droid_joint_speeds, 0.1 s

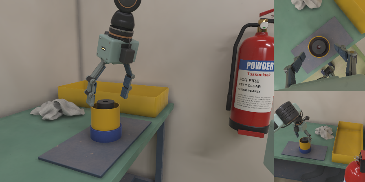R joints -85 -48 -110 113 -68 48 48, 422 -352 137, 23 -18 -95, -62 -79 0, 114. Torso joints 352. Camera 272 203 284, 11 -97 -21, -99 -12 2

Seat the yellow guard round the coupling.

[0.48, 0.34, 0.57, 0.12, 0.49, 0.22, -0.26, 0.18, -0.001]
